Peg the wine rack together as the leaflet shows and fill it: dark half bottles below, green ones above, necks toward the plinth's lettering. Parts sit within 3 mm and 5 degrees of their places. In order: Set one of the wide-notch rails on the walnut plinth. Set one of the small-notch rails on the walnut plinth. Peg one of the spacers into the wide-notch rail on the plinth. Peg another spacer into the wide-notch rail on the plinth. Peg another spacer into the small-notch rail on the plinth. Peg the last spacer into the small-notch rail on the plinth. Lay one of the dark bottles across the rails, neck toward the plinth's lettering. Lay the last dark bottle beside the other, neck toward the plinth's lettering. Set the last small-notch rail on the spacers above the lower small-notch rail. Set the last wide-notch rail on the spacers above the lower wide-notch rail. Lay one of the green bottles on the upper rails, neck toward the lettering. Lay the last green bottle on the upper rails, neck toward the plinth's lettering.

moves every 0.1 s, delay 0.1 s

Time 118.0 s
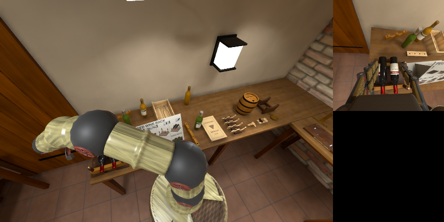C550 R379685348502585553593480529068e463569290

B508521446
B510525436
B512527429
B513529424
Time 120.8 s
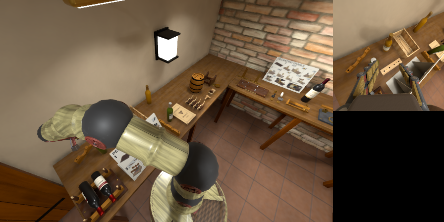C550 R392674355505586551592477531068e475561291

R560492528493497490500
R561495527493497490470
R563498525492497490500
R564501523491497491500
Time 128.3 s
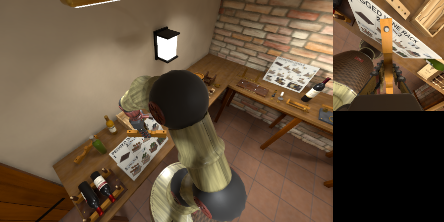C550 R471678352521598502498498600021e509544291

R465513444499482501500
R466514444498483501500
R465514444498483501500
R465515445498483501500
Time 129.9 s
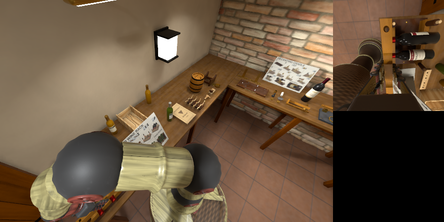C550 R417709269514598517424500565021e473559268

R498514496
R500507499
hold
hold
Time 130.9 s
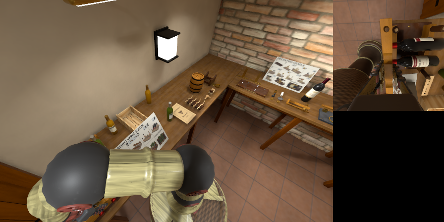C550 R416716267513598516424500564021e468564266

R502498500
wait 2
R501498501
R499498503
R497498504
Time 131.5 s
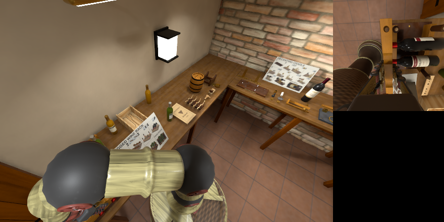C550 R416716267513598516424500564021e468564266

R497498504
R497498503
R497498503
R497499504
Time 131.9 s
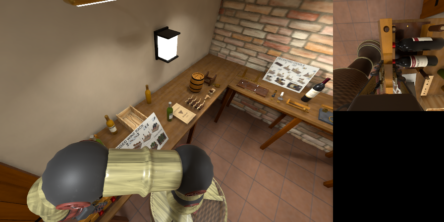C550 R414716268513598516424500564021e467564266

R498499504
R497499504
R497498503
R497499503
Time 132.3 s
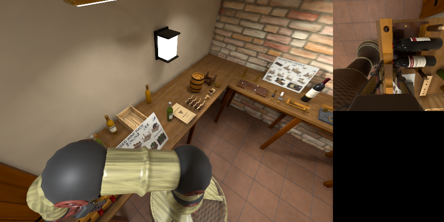C550 R412717270513598516424500564021e466565267

R498500503
R498501503
R499501503
R499502502
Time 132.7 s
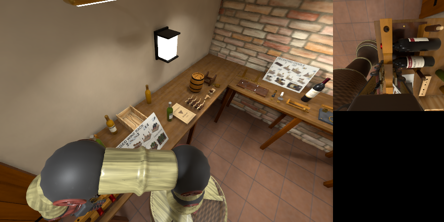C550 R411718271513598516424500564021e464566268

R500503501
R501504500
R502503500
R502503500
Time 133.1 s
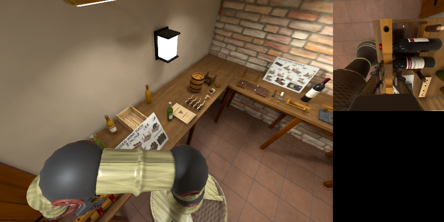C550 R410720272513598516424500564021e463567268

R502504500
R502504500
R501504500
R501504500
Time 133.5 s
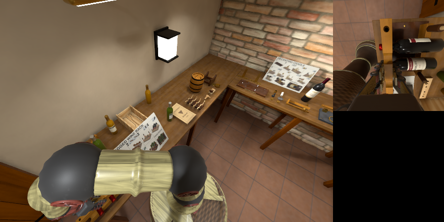C550 R410722271513598516424500564021e461569268

R502504500
R502502500
hold
R502502501
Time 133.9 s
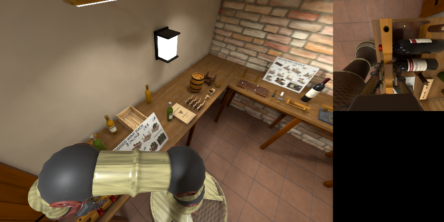C550 R410724271513598516424499564021e460570267

hold
hold
R502501500500500500515
R502499500
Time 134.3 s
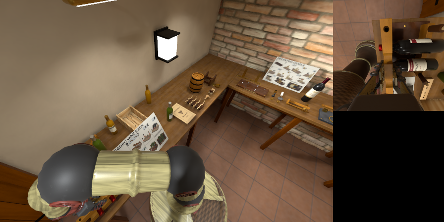C550 R410724272513598516424500564021e460570268

hold
hold
hold
hold
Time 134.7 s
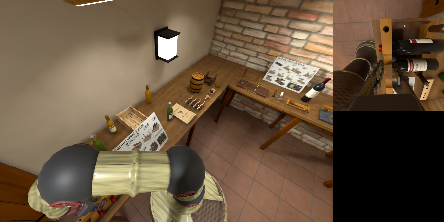C550 R410724271513598516424500564037e460570267

R502497501
hold
hold
hold
R502491500
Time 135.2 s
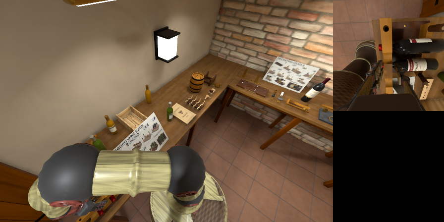C550 R410723272513598516424500564037e460569268

R501482500
R500472501
R498467505
R488468516499499500500
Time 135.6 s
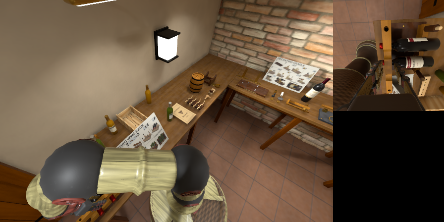C550 R410716272513598516423500564037e464566268

R479475528499498500500
R468484540498497501500
R462490547498495501500
R460496551498493502500
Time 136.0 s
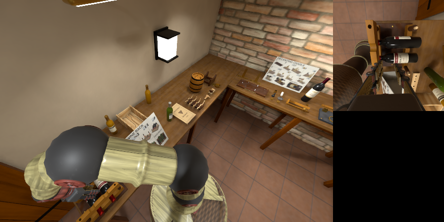C550 R399707285512598514421501562037e464562274

R459499552498493502500
R460503552497493503500
R459506551497493503500
R460511551498493503500
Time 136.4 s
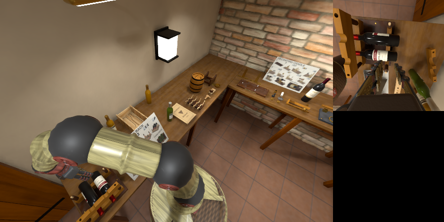C550 R382708306508599510416502554037e456568285

R460513552498492503500
R461516552498492503500
R463517553497493503500
R465519553497493503500
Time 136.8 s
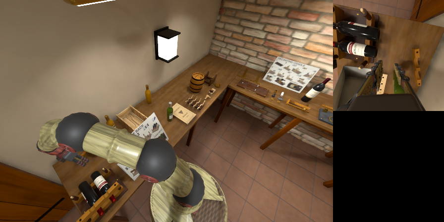C550 R365714327505600506410502544037e445580297

R466519553497493504500
R467521552498493504500
R469522550498493503500
R473524544499494503500
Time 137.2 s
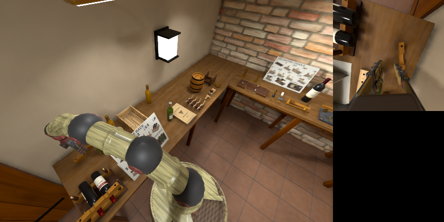C550 R351722348502600502406501535037e436598310

R478525537499496502500
R485526525500498502500
R491525515
R497521506
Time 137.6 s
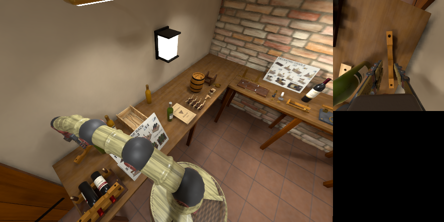C550 R342733362501600500405501530037e430619319

R501515501
R502507499
R501501499
hold
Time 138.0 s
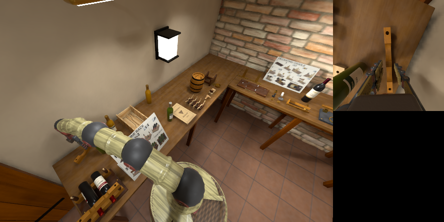C550 R342739363500600500405500530037e429626321

hold
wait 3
R503497499
hold
hold
